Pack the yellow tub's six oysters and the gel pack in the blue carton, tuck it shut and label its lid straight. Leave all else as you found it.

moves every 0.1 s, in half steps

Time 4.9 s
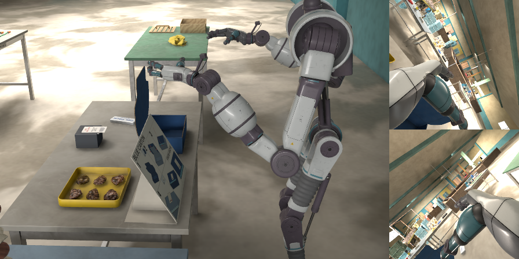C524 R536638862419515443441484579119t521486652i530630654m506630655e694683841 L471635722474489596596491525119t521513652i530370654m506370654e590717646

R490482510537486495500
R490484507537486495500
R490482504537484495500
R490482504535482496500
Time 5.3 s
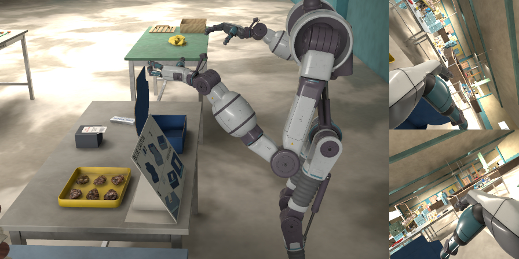C524 R534635863425531441433469568119t521486652i530630654m506630655e691676851 L471635722474489596596491525119t521513652i530370654m506370654e590717646

R490480501535482496500
R490480498535480496500
R490478496535480496500
R490480496534478498500
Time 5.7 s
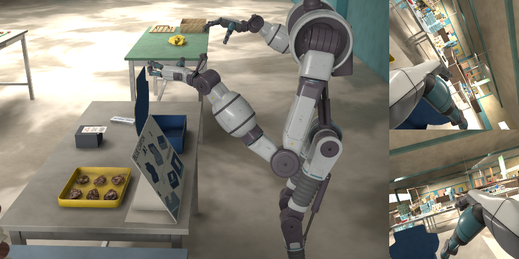C524 R532632863436550442423455546119t521486652i530630654m506630655e685670859 L471634722474489596596491525119t521513652i530370654m506370654e590717646

R489482494534478498500
R486488494534476498500
R483492497533476499500
R479500498531476498500
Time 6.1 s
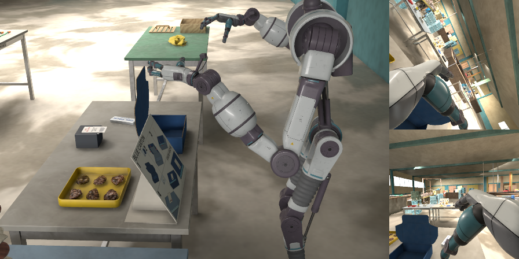C524 R530630862446564446417447520119t521486652i530630654m506630655e677664866 L471634722474489596596491525119t521513652i530370654m506370654e590717646

R475508500531476498500
R472512500531476498500
R470518501533474499500
R469522499531474501500
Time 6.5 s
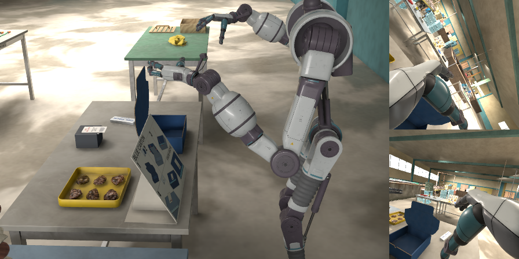C524 R525633862455576453416447494119t521486652i530630654m506630655e669657874 L471634722474489596596491525119t521513652i530370654m506370654e590717646

R466526502530474499500
R465530504530474499500
R465532504530474499500
R462538504530474499500e460436533
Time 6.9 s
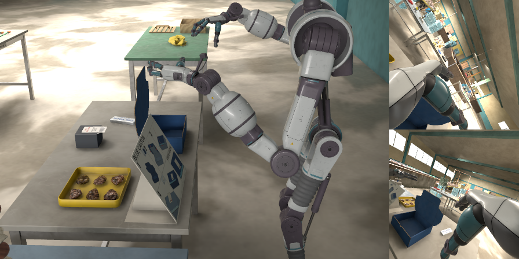C524 R519639863463584461419450470119t521486652i530630654m506630655e660648880 L471634722474489596596491525119t521513652i530370654m506370654e590717646

R460540502530472499500
R460540505530472499500
R463540505530472499500 L500500500
R472534505525476500500
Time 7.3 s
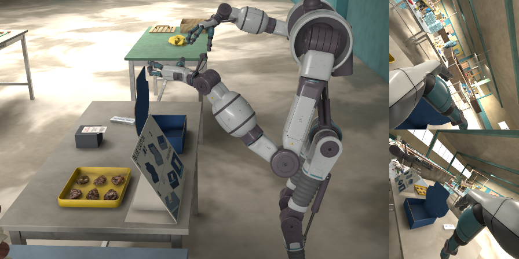C524 R511647864470591472427459445119t521486652i530630654m506630655e651633886 L471634722474489596596491525119t521513652i530370654m506370654e590717646

R480530505523478500500e469440516
R486526505520478500500e473452512
R490522510521478502500e469470508
R493526510520476500500e465506501
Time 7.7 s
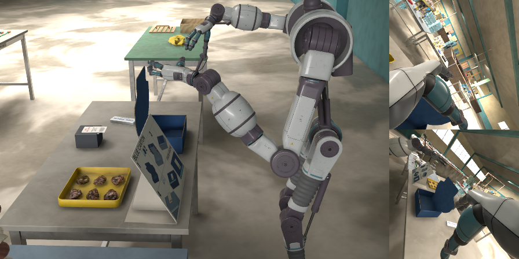C524 R507654866474595483439470426119t521486652i530630654m506630655e645625889 L471634722474489596596491525119t521513652i530370654m506370654e590717646

R500524511523472500500
R508522511523468500500
R518518513523468500500
R529514513523466500500
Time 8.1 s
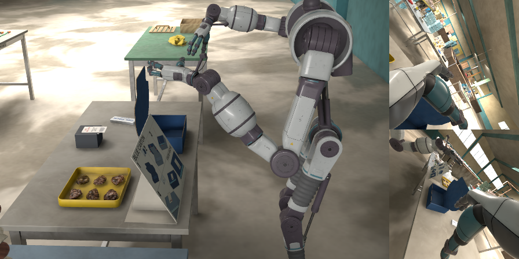C524 R509659869475597493457482412119t521486652i530630654m506630655e639628888 L471634722474489596596491525119t521513652i530370654m506370654e590717646

R544506516520466500500
R555502519520464500500
R562496521517466500500
R569492520513468499500e538418511
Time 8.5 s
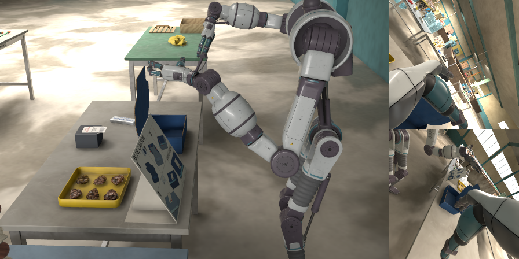C524 R519660873474597500480495402119t521486652i530630654m506630655e642623889 L471634722474489596596491525119t521513652i530370654m506370654e590717646

R568488518510470499500e544372511
R561484514510474499500e538344505
R554484512507478499500e528360495
R552488514507480499500e523392489
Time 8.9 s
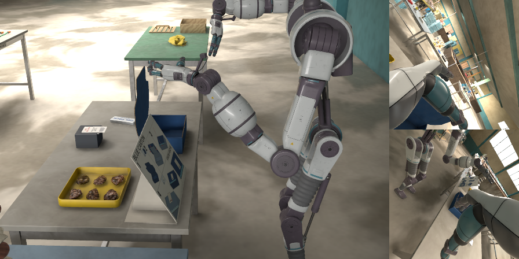C524 R530657876474597502497501400119t521486652i530630654m506630655e650595890 L471634722474489596596491525119t521513652i530370654m506370654e590717646

R562486518506476500500
R579478524507470499500
R593466530507464499500
R600462531507460499500e541420474
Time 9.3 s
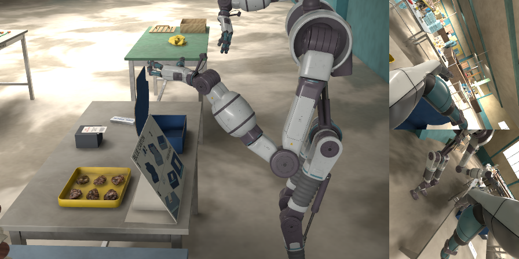C524 R546653881473596501519506402119t521486652i530630654m506630655e657576886 L471634722474489596596491525119t521513652i530370654m506370654e590717646

R598460533506460497500e539430474
R591452537504460496500e534442475
R580446540501460496500
R567442541497464494500
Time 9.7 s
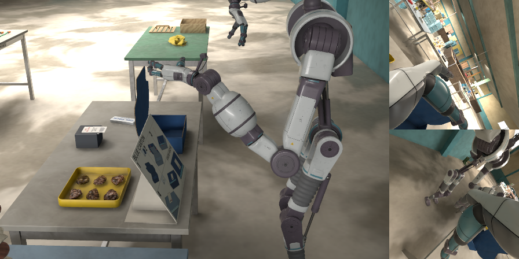C524 R564643888474596496545509411119t521486652i530630654m506630655e665563881 L471634722474489596596491525119t521513652i530370654m506370654e590717646

R550446535494470494500
R532460525496480496500
R518478513499488496500
hold
